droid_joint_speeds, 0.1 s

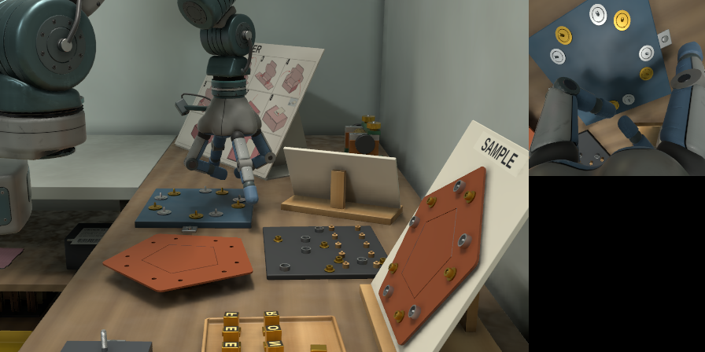R joints 40 -66 31 113 0 36 33, 515 51 46, 1 0 -100, 99 -12 1, 12, tips 0 -16 127, 119 0 142, 0 15 127, -120 0 142. Torso joints 579. Base. Camera 81 -976 358, 42 87 -26, 90 -44 0

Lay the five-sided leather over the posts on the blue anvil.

[0.39, -0.25, -0.46, 0.66, 0.01, -0.21, -0.23, 0.93, 0.000, 0.000, 0.000, 0.007, 0.000, -0.010, 0.000, 0.000, 0.000, 0.000, 0.000, 0.000, 0.000, 0.000, 0.000, 0.00]
